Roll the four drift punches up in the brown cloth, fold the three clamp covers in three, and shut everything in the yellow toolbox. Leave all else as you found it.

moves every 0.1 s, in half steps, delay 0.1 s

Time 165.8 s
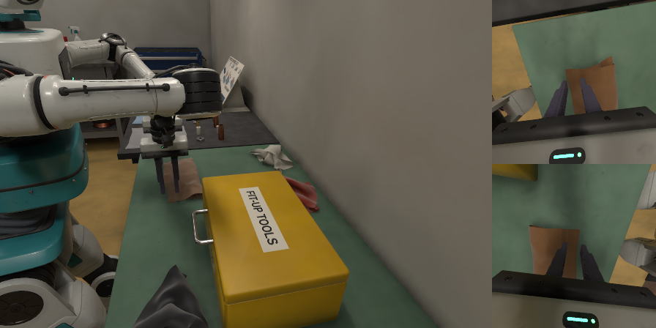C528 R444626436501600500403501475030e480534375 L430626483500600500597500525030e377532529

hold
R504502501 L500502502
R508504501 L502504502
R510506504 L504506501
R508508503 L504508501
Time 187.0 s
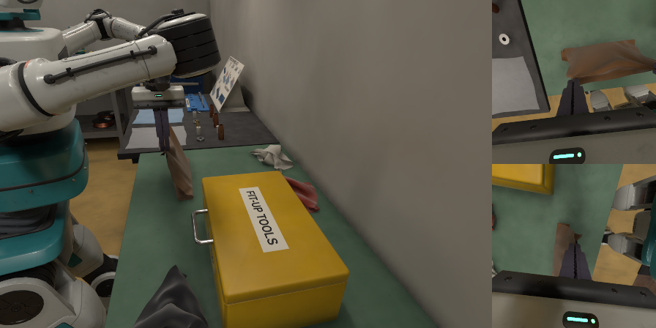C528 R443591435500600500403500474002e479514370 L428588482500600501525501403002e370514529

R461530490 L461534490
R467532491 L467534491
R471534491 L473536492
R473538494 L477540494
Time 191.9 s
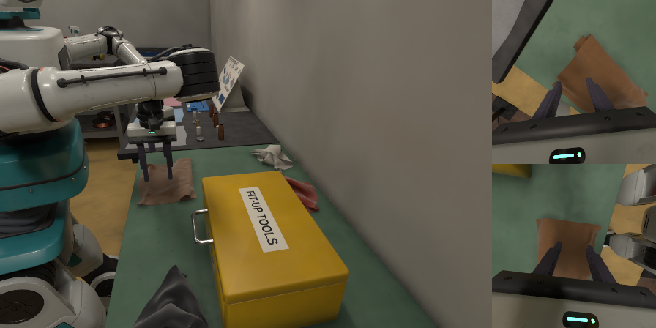C528 R437616437500600500403500475058e478527378 L426614478500600500590500457057e376526530

R523502510e501496496 L526502502500472500500
R523502510500500500503 L524502502500472500503e517494493
R523500510 L524500502500472500500
R523500510 L526502502500472500500
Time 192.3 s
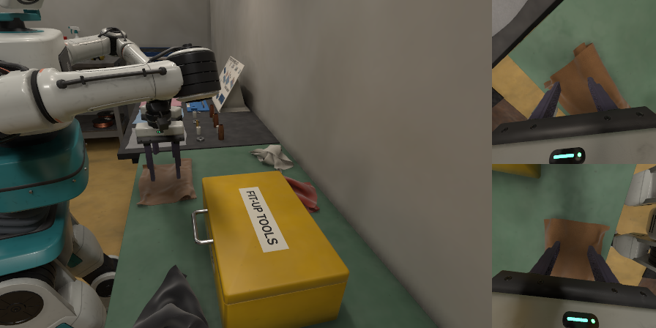C528 R442616439500600500403500475064e479526378 L431615478499600500598501478063e380527528

R525502510 L526504502500472500500
R525504510500500500505 L526504502500474498505
R525504508 L526506502500474498500
R525504508 L526506502500472500500
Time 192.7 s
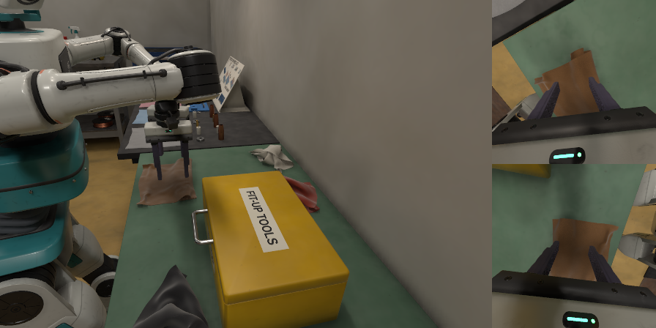C528 R447616441500600500403500474069e479527377 L437616478500600500600500500068e384527527

R525504510 L526506502500474500500
R521504509500500498503 L524506502500478500503
R515502506 L518504501500484500500
R512502504 L512504502500488498500
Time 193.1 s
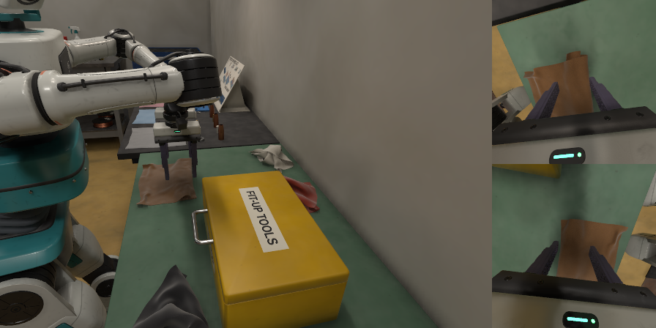C528 R452617443500600500403500475072e479528377 L443617479499600500598501519071e388528525

L506502501
L502500500500498500500
R500500500
hold
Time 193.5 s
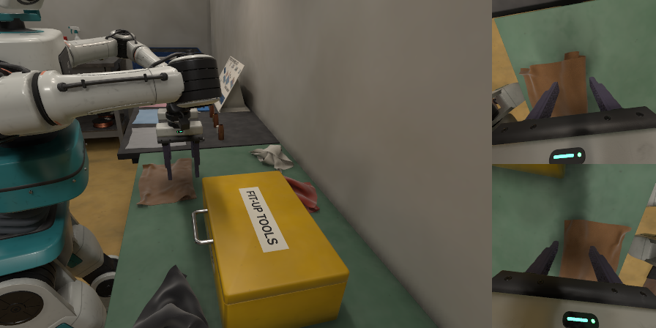C528 R454617444501600500403500474072e479529377 L445618479500600500597500525071e389528524

R500502500 L500502500
R500508502 L500508500
R500514502 L500516498
R498522502 L500522498
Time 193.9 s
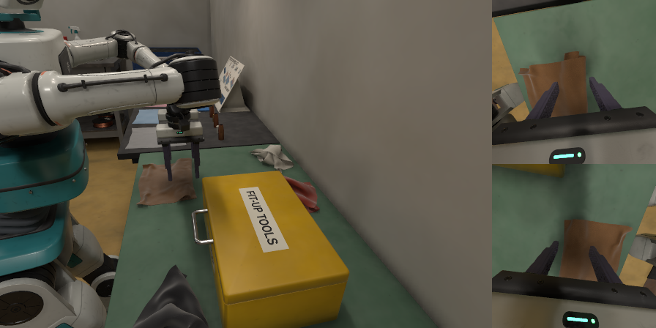C528 R454619444501600500403501475072e479529377 L445619479500600500597500525071e389529524

R498528502 L500526498
R498528502e499512504 L500526498
R500524502e500508502 L500524500
R500522500e500508500 L500524500
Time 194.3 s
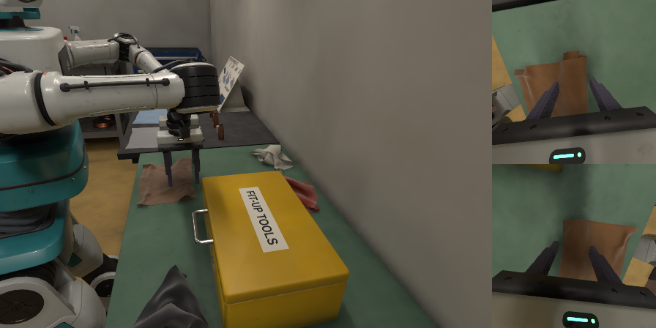C528 R454624444501600500403500475072e479532378 L445624479500600500597500525071e390531524

R500520500e500510502 L500522500
R500514500e499504504 L500516500
R500514500e498504500 L500512500
R500510500 L500510500
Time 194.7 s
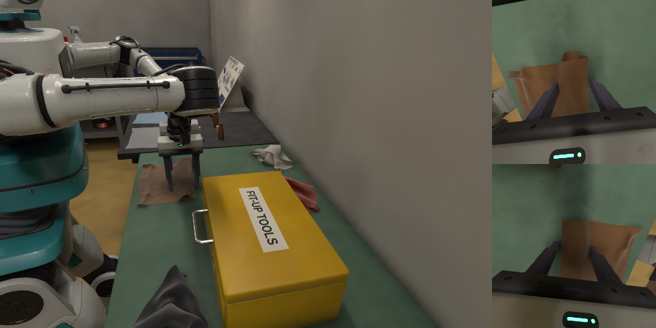C528 R453628444501600500403501474072e479534379 L445629479500600500597500525071e391534523

R500508500 L500508500
hold
L500502500
hold
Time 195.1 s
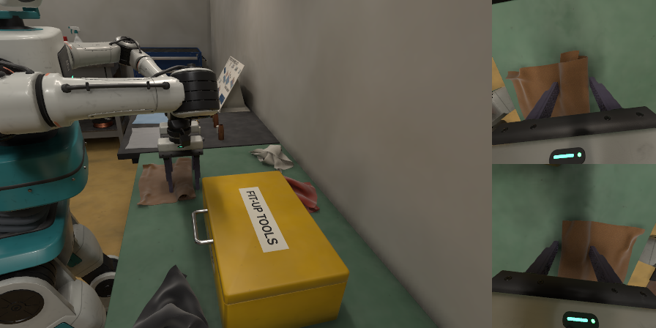C528 R454629444501600500403501474072e478535379 L445630478500600500597500525071e391534523

hold
hold
R500504500500500500500
R500504500500500500497 L500502500500500500497
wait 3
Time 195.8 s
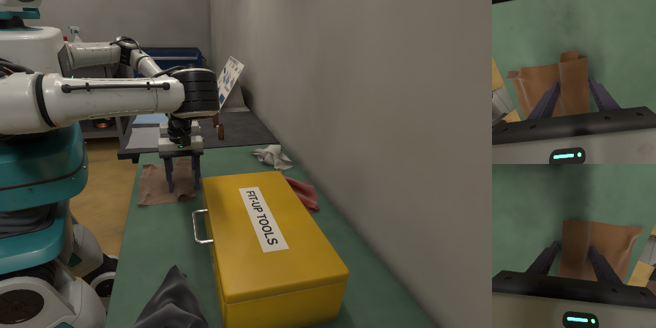C528 R453630444500600500403500474071e478535379 L445630478499600500597501525068e392534523

R502504498500500500495 L502502500500500498496
hold
R504502501
hold
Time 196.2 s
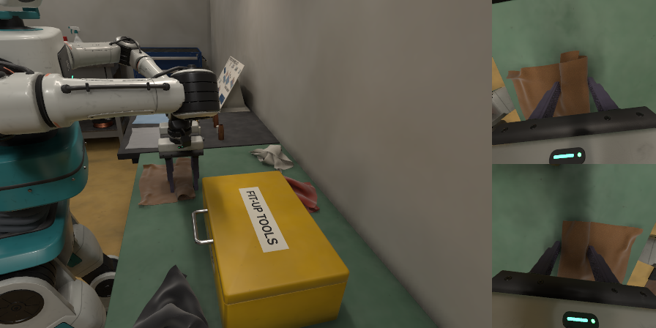C528 R453630444499600500403500474064e479535379 L445630478500600500597500525065e392534523

R502502500500500498496 L502502502500500500496
hold
L502502500500500500497
hold
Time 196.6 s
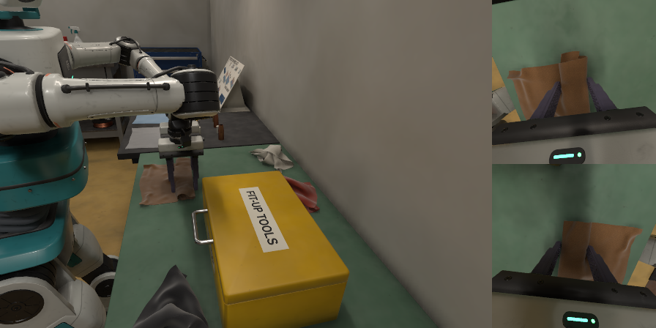C528 R454630444500600500403500474061e479535379 L445630479499600500597501525059e392534523

R502502500500500500496 L502502500500500498497
hold
R502502500500500500497
hold
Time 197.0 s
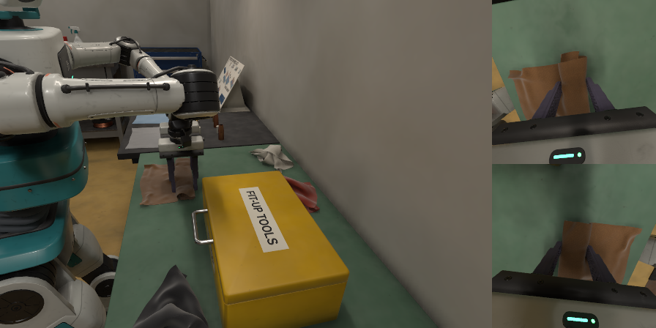C528 R454630444500600500403500474056e479535379 L445630479500600500597500525057e392534523

R502502500500500498496 L500502500500500500494
hold
hold
L502502500
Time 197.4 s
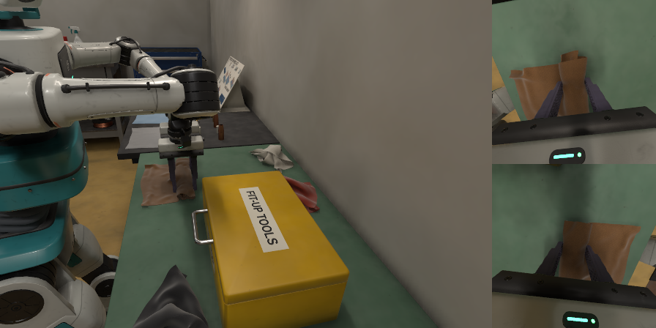C528 R454630444500600500403500474052e479535379 L445630479499600500597501525051e392534523

hold
hold
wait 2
R500500500 L500500500500500500500
hold
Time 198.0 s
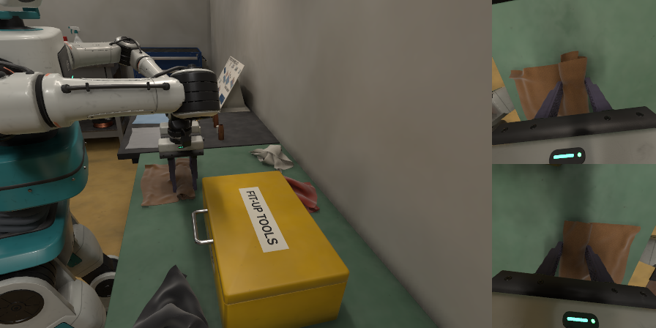C528 R454630444500600500403500474052e479535379 L445630479499600500597501525051e392534523

hold
hold
hold
R500500500500500500497 L500500500500500500497
hold
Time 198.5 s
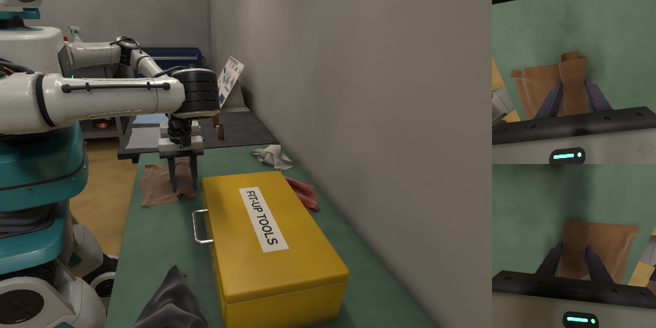C528 R454630444500600500403501474052e479535379 L445630479499600500597501525051e392534523

hold
hold
R502502500500500500497 L500500500500500500497
hold
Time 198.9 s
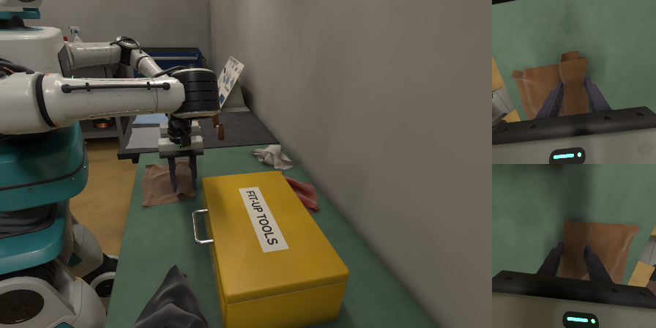C528 R454630444500600500403501474047e479535379 L445630479499600500597501525047e392534523

R500500500500500500497 L502502500500500500497
hold
R500502500500500500497 L500500500500500500497
hold
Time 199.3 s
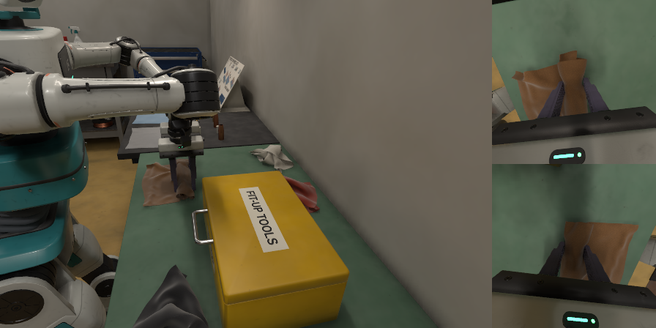C528 R454630444500600500403501474043e479535379 L445630479499600500597501525042e392534523

R500500500500500500497 L500502500500500500497
hold
R500500500500500500497 L500500500500500500497
hold
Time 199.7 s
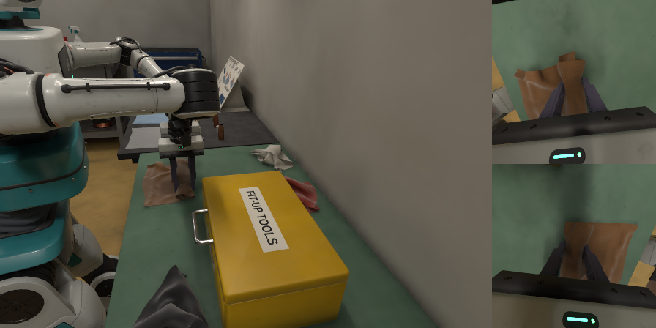C528 R454630444500600500403500474042e479535379 L445630479499600500597501525040e392534523

L500502500500500500497
hold
hold
L500498500
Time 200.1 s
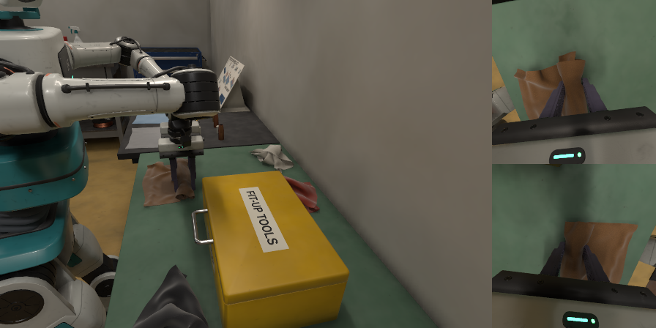C528 R454630444500600500403500474042e479535379 L445630479499600500597501525040e392534523

R502498500
R502494500 L502494500
R502492500 L502492500500500498497
R502490500 L504490501
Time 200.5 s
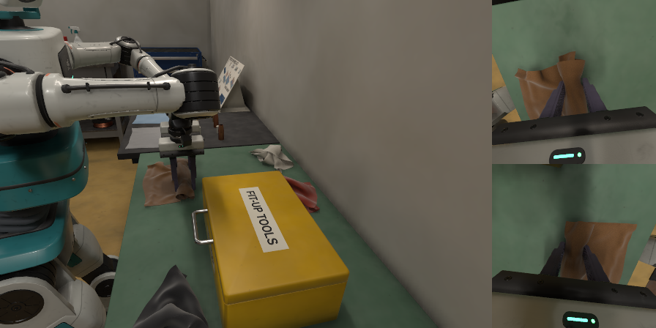C528 R454629444500600500403500474042e479535378 L445629479499600500597501525039e392534523

R502490500500500500497 L504488501500500500497
R502490500500500500497 L504488501500500500497
R502490500500500500497 L502490500500500500497
R502490502500500500497 L502490500500500500497
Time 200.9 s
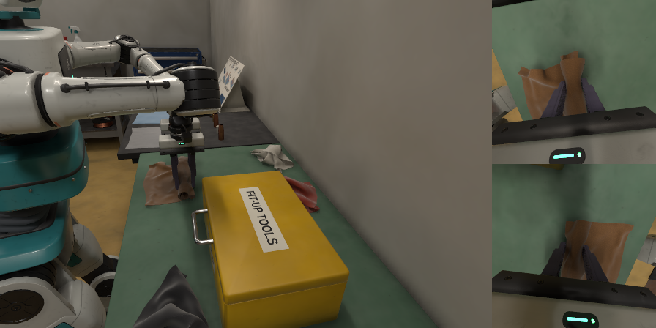C528 R454627444500600500403500474038e479534378 L446626479499600500597500525035e392533523

R504492503500500500497 L502492500500500500497
R502494500 L502494502500500500497
R500496500500500500497 L502496502500500500497
R500498500 L500498500500500500497
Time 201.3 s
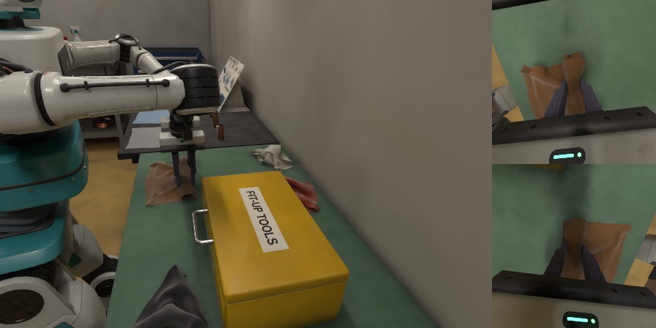C528 R455625445500600500403500474031e479533378 L446625479499600500597500525028e391532523

R500500500500500500497 L500500498500500500497
R500500500 L500500500500500500497
R500500500500500500497 L500500500500500500497
L500500500500500500497
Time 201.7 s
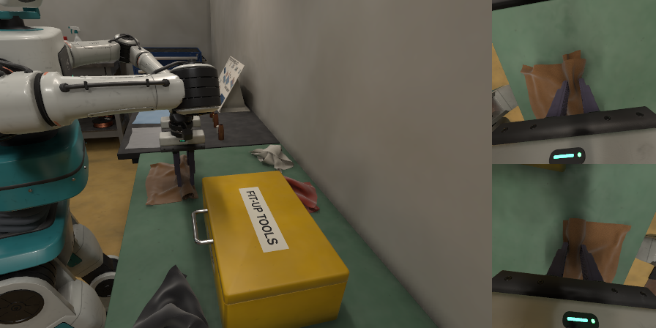C528 R455625445500600500403500474026e479533378 L446625479499600500597501525022e391532523

R500500500500500500497 L500500500500500500497
L500500500500500500497
R500500500500500500497 L500500500500500500497
L500500500500500500497
